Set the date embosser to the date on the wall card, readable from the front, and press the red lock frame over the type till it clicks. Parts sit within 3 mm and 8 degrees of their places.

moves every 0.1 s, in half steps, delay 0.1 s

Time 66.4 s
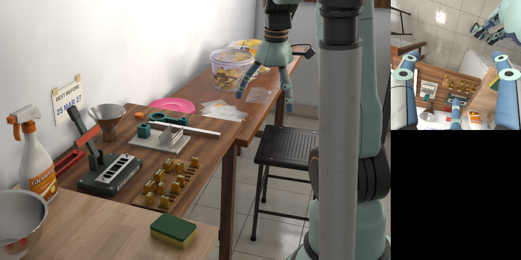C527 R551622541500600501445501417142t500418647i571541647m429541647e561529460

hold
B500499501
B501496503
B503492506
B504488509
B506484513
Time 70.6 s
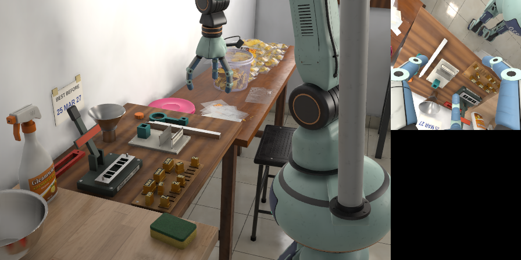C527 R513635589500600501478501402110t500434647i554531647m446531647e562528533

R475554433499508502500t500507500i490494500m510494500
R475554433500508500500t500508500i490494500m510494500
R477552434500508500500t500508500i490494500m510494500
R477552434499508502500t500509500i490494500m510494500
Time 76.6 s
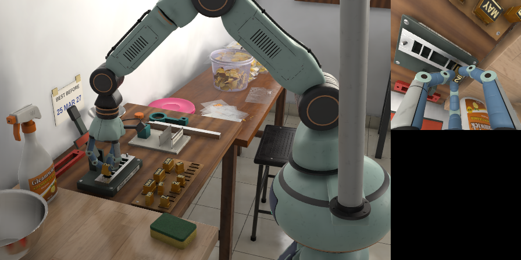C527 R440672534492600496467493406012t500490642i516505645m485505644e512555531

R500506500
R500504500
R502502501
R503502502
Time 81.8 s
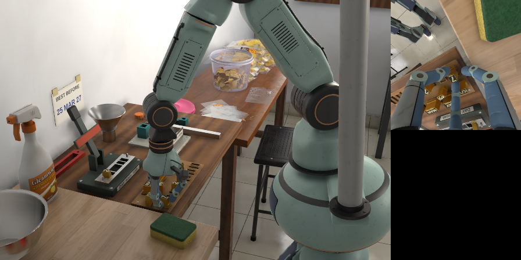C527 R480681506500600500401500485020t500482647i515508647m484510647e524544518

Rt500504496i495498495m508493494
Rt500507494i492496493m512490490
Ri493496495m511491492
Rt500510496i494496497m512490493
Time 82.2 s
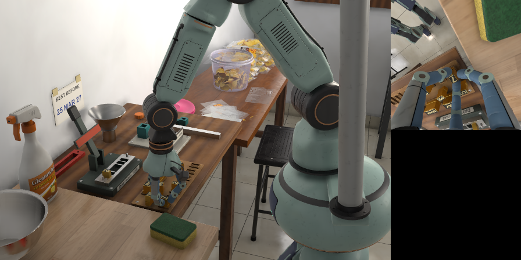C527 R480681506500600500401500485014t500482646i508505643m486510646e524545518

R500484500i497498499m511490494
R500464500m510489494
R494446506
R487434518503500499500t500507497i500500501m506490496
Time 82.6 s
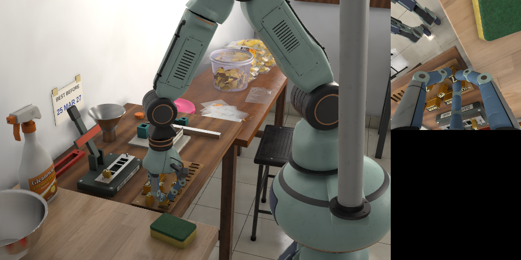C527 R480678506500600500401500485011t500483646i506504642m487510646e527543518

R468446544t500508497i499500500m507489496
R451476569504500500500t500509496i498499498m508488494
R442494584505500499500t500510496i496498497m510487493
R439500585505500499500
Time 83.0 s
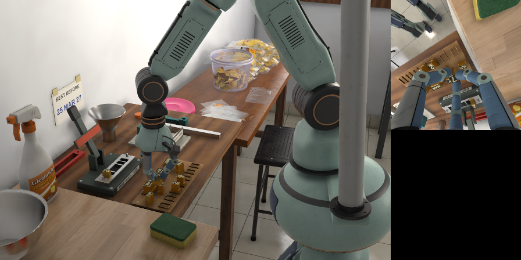C527 R472667518500600502401500485012t500482646i506504642m486510646e529541524

R438502586507500500500
R442502584508500502500
R444502580506500501500m510487493
R447500575506500501500
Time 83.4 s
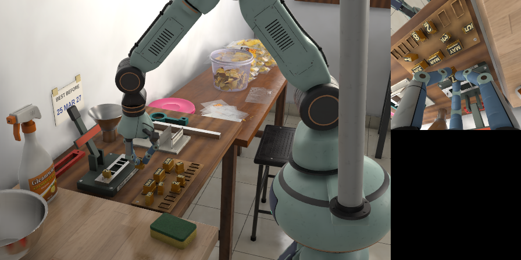C527 R460667535500600506401501485011t500482646i506504641m486510646e523545528

R453500565506500501500
R463500553i497499499m509486493
R472502539
R482500526502500501500
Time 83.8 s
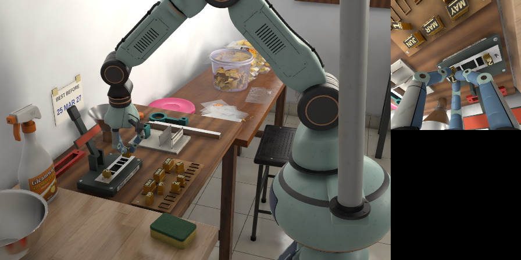C527 R449667550500600509401501485011t500482646i506504642m486509646e516551535

R491500515
hold
hold
hold
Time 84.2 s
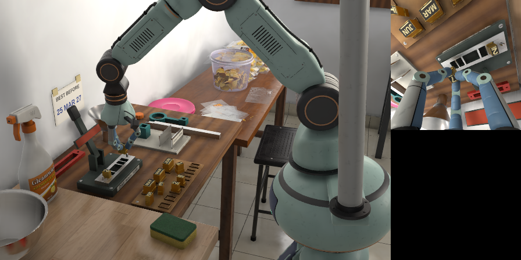C527 R447667553500600510401501485011t500482646i505503642m485509646e515552535

hold
R499508497505502496500
R499516497509504494500
R499520497i498499499m509486493
R500518500
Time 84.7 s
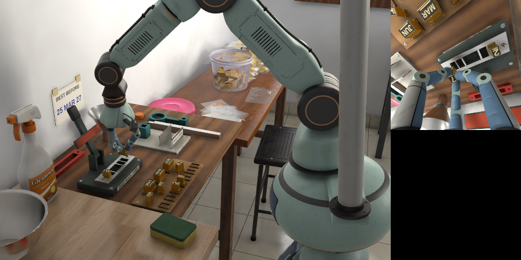C527 R447670553503599513401505487011t500482646i505503642m485509646e513554534

R502514501
R502512501
R500508500
R500506500
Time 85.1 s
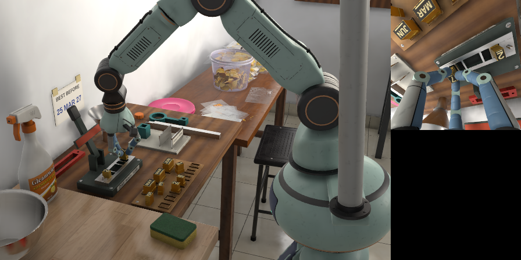C527 R447673553503599513401504487011t500482646i505503642m485509646e512555535

R501502498
R502502497
hold
R501502498
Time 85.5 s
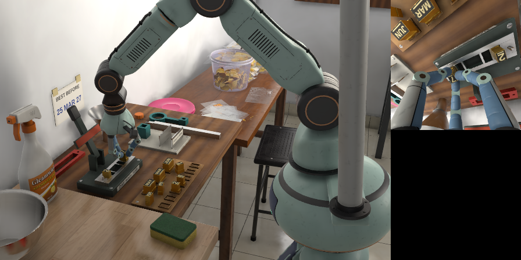C527 R448674553503599513401504487011t500482646i505503642m485508646e512556535

R500504500494500499500
R501506503489500498500
R500508507488500497500t500511495
R499508506488500497500
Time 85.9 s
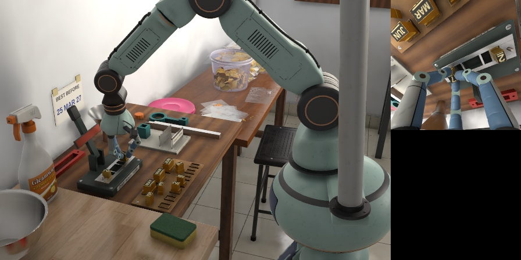C527 R448674553503599510401505487011t500482646i505503642m485509646e511556536

R498508503491500499500
R501506503494502499500
hold
R500500500
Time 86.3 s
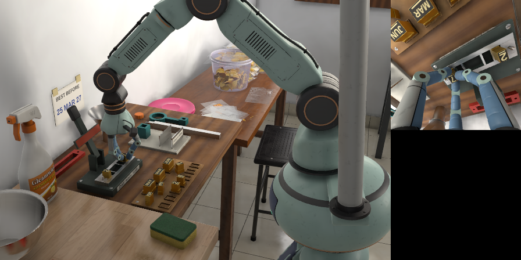C527 R447676554505600503401505487011t500482646i505503642m485509646e510558538

hold
hold
R500500500t500506498i499499500m505493497
Rt500499500i500499500m501500500
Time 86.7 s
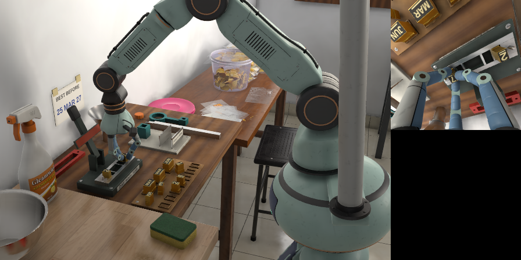C527 R447676554505600502401505487011t500482646i505503642m485509646e510559538

Rt500498500i502501500m498501500
Rt500496500i504503500m496502500
Ri504503500
hold
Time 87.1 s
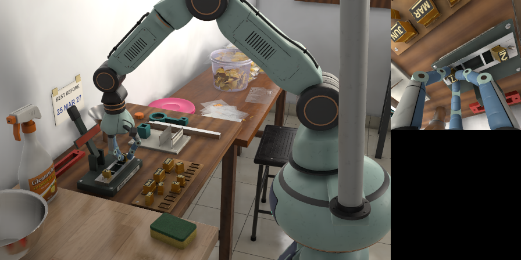C527 R447676554505600502401505487016t500479647i507504642m483510647e510559538

Ri506504502
Ri508504503
R501488498t500499500i509505504m499501500
R502466497i507504503
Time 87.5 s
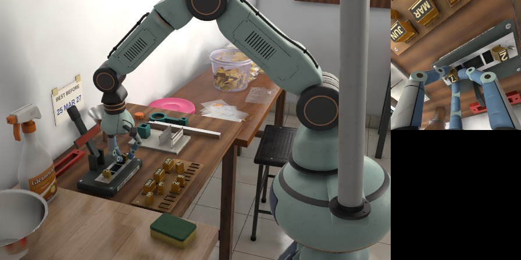C527 R448676554505600502401505487024t500477647i513508644m481511647e510559538

R513454480499504502500m499501500
R526462453499512502500i503501501
R540476431499522502500
R546492418499528502500
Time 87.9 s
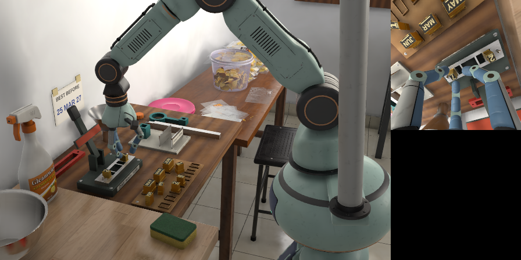C527 R450668548504600502400504491030t500477647i520512646m480512647e515552536

R549500413501532503500
R550504414501534503500
R548504417499534502500
R546504420499530502500
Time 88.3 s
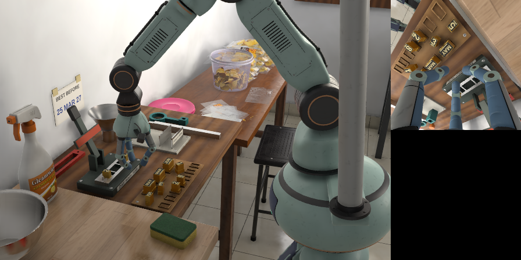C527 R461668530502600501401502514031t500476647i520511647m480512647e522545528

R540510431499526502500
R532518444499520502500
R521524461499512502500
R510528480500508500500
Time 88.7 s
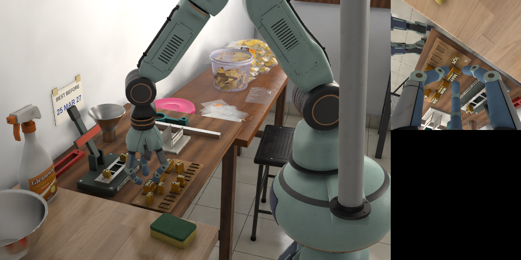C527 R470671513500600501406500535031t500476647i521511647m480512647e526543521

R503522495498504499500
hold
hold
R500500500
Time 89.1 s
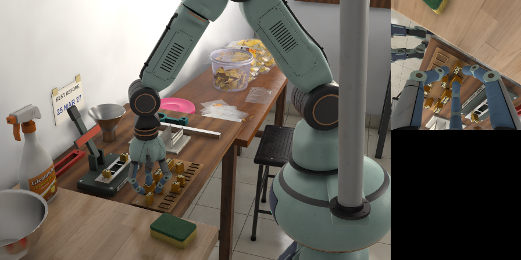C527 R471674512500600500407500537031t500476647i520511647m480512647e524544520

hold
R504504498
R513508494500502500500
R516516493
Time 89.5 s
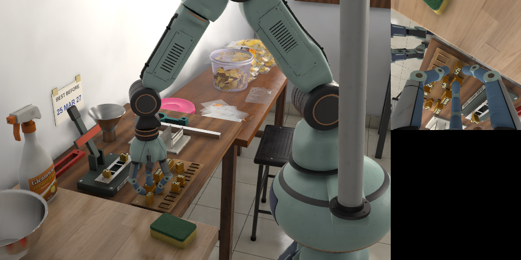C527 R472675511500600500407500537031t500476647i521511647m480512647e524544520

R509522496
R503524499
R500520500
R499514502t500513500i489494500m511494500
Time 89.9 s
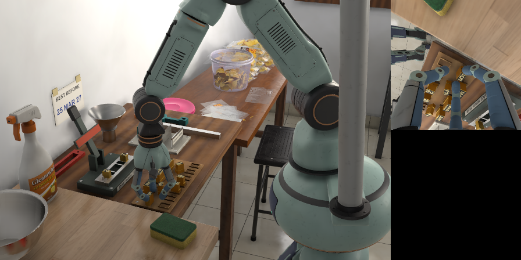C527 R473680511500600500407500538031t500476647i520511647m480512647e522546520

R499508502
R500504500t500507499i494497499m506496499
Rt500499498i496499497m504498497
Rt500501497i491497494m509497494
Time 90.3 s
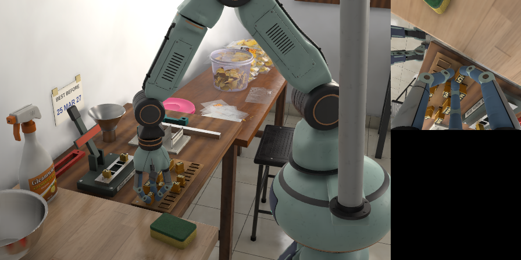C527 R473681511500600500407500538016t500487646i516507648m484508648e521547520

Rt500505496i487494492m513494492
hold
R500496500
R500478500
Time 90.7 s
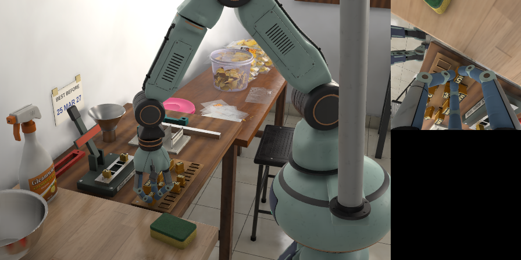C527 R473681511500600500407500538011t500491643i516504645m485504645e521547520

R499458502
R496446502502492501500
R490448508502480501500
R480460518500468500500
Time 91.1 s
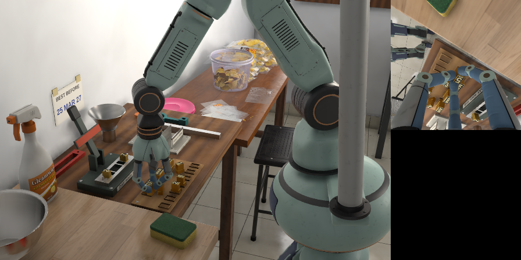C527 R472671512499600501405499531011t500491642i516504645m485504645e528542521

R469474528501456503500
R462488535501446503500
R461496537501442503500
R462500535501440503500
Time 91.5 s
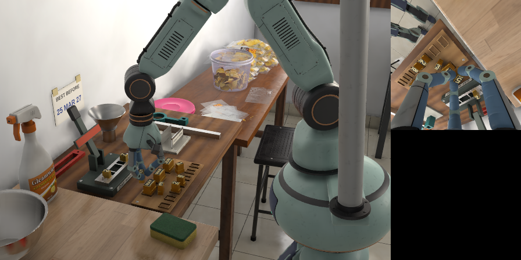C527 R465667519498600500400498493011t500491642i516504645m485504645e526542524

R464500532501440505500
R464502532500440504500
R466502533500440504500
R464500532500440504500
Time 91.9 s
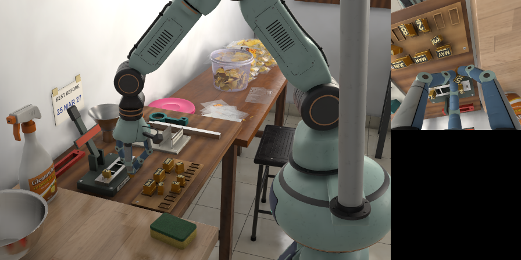C527 R457667526495600499414495450011t500491642i516504645m485504645e523545527

R464500532500440504500
R465500535498442503500
R465500535498448503500
R465500535498454503500
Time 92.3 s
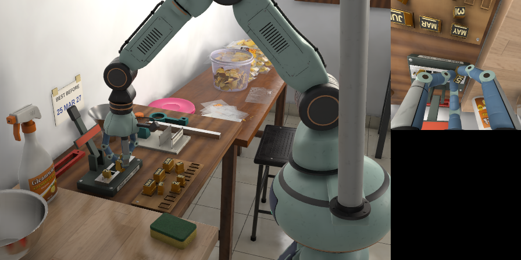C527 R449667533494600495443492418011t500491642i516504645m485504645e518549531

R465500530498462503500
R474500524499472502500
R481500519501482503500
hold
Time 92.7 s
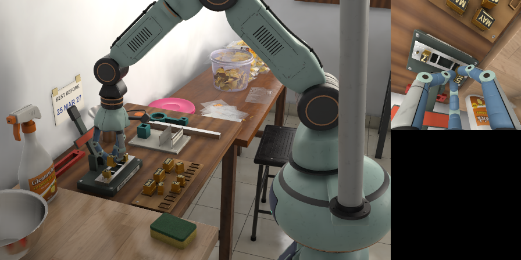C527 R443667539494600493462491408011t500491642i516504645m485504645e515552533

R496500502500498500500
hold
hold
hold
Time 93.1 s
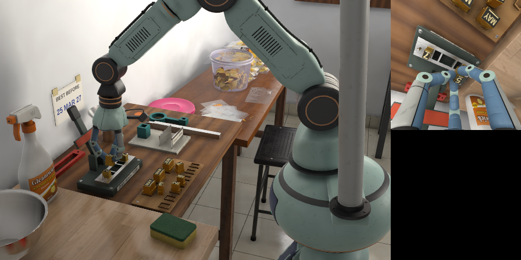C527 R442668539493600493464491407011t500491642i516504645m485504645e515553534

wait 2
R501510498493502507500
R501518498487504513500
R500520500491502511500
R499520502
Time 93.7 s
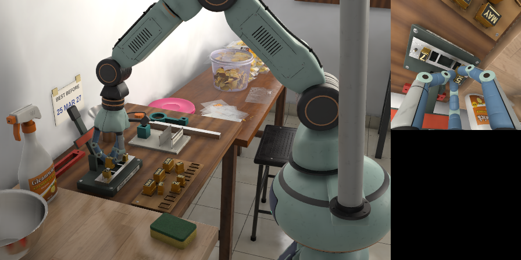C527 R442670539489599488463485408011t500491642i516504645m485504645e515552535

R500516500
R500512500
R500508500
R500506500
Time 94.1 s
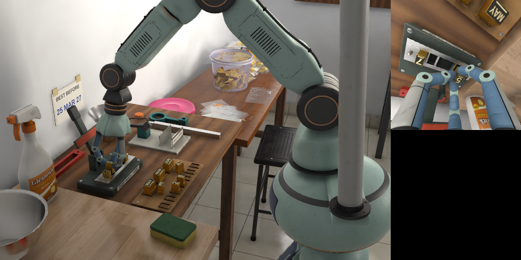C527 R442673539486598487463483409011t500491642i516504645m485504645e514554536

R502502501
R504502500
hold
R502502501
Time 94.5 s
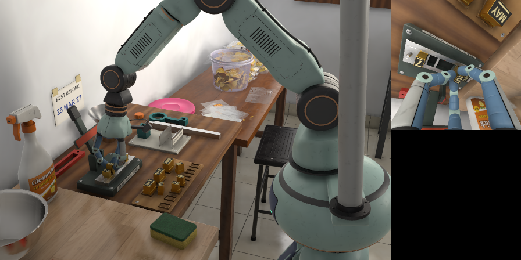C527 R442674539486598487463483409011t500491642i516503645m484504645e514554536

R500504500502500497500
R497506498505500491500
R496506495507500488500
R496508495509500489500
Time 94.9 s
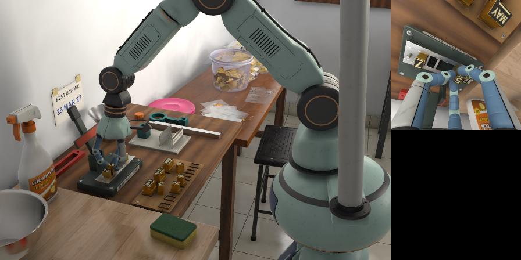C527 R442675539489599489463486408011t500491642i516504645m484504645e512555535

R497508498507500493500
R498506499
R500504500501500498500
hold
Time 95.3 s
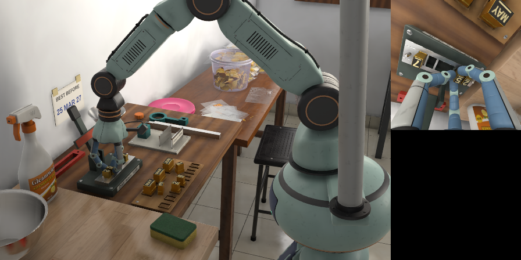C527 R442677539495600493462492408011t500491642i515503645m484504645e510558534

hold
Rt500499500i490498495m510498495
Rt500494502i496501498m504501498
Rt500488504i503505501m498505501
Rt500487504i505507502m495506502
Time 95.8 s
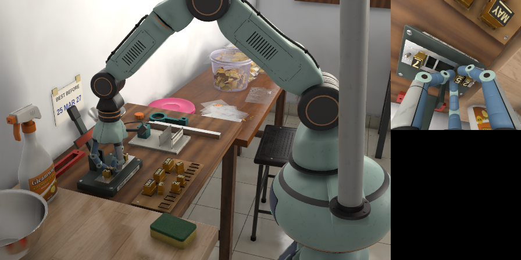C527 R442677539496600494462492408014t500488643i516504645m484504645e510558534

Ri505507502m496507502
Rt500496501i503506501m497506501
R503486499500502500500t500498500m498503500
R505460499500504500500i500501500m499501500
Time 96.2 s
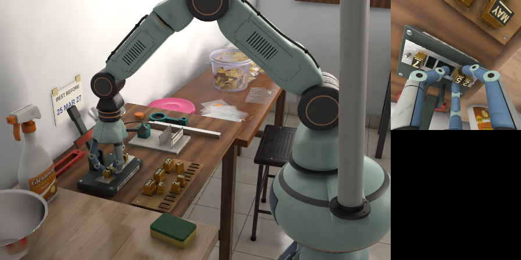C527 R442676539495600494461492408031t500477646i521512646m480512647e510557534

R523450493501512498500t500499500
R550458484504526498500
R572476478505542496500
R583492476504552493500
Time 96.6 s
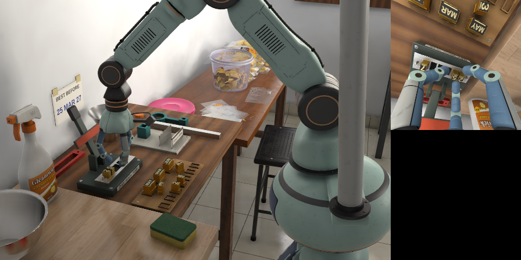C527 R452667536496600497444495417031t500476646i521512646m479512647e520548531

R589500473504560490500
R589504473504562490500
R586504475502560489500
R583504476502558489500
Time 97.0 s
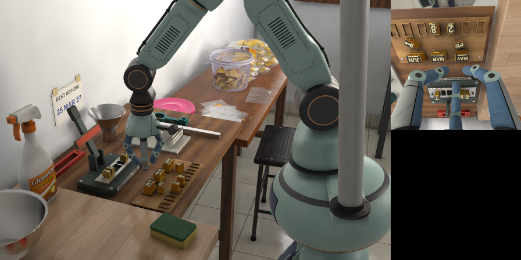C527 R469668531500600499416500445031t500476646i521512646m479512647e527542529

R575508478501552491500
R566518480500542493500
R549526485499530495500
R526530492499520495500
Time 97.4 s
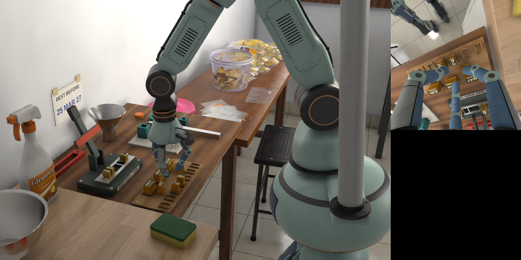C527 R485671526505600498403505478031t500476646i521512646m479512647e533538527

R508524498499510497500
R503512499500504500500
R500502500
hold
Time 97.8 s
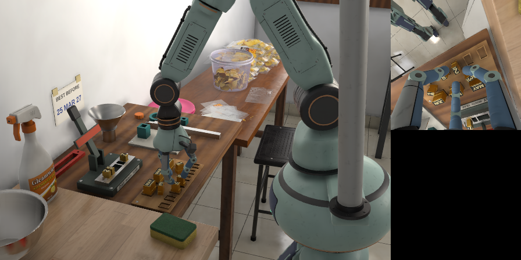C527 R487675525506600498401506485031t500476646i521512646m479512647e531540527

hold
R497508493
R495516485
R497520489
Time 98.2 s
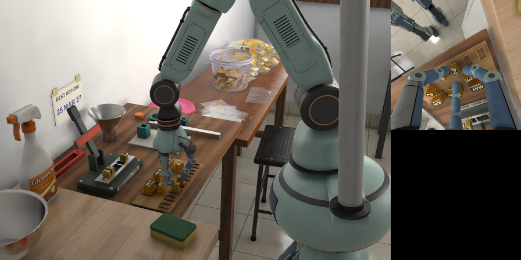C527 R486677524506600498401506485031t500476646i521512646m479512647e529541526

R500522496
R500520500
R500516500t500505500i495497500m505497500
R500510500t500512500i490494500m510494500
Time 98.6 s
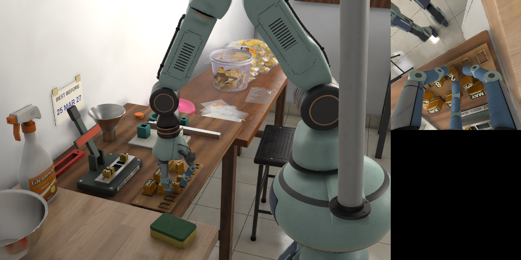C527 R486681523506600498401506485030t500477646i520511647m480512647e525543526

R503506499i490494500m510494500
Rt500501499i497499498m503498498
R500502500t500503496i496498496m507494494
Rt500508494i493496493m512491491
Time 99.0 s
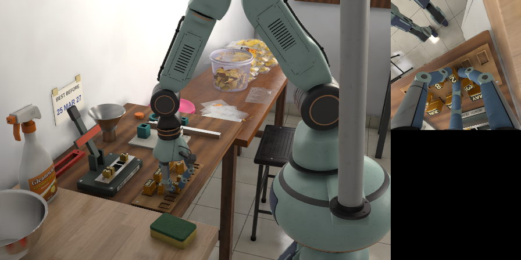C527 R486682523506600498401506485017t500481647i512507645m485510647e525543526

Rt500510495i492495495
R500496500t500510496m510491494
R500478500i497498499
R497458501m509490494
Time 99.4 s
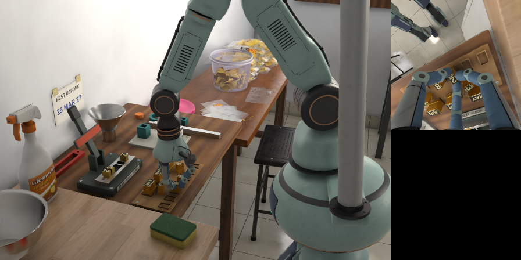C527 R486680523506600498401506485011t500483646i506504641m487511645e526542526

R486440508m509489494
R470434519502500501500
R443456536506500501500
R421486548508500502500m508488494
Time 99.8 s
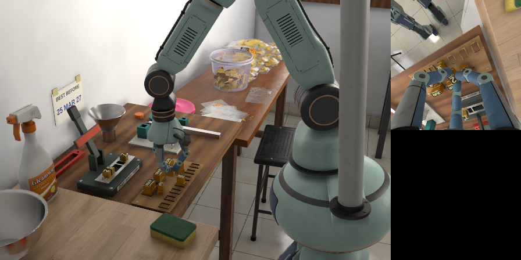C527 R481668526505600499401505485011t500483646i506504641m486511645e533538527

R410500555510500504500
R406502558510500506500
R413502555510500506500
R420500550509498505500
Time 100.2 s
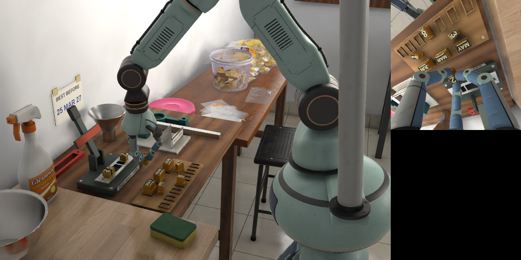C527 R460667540503600506401503485011t500483646i506503641m486510645e522546531

R433500541507498504500m508487495
R446502535505500503500
R461502525503500502500
R473500517503500502500
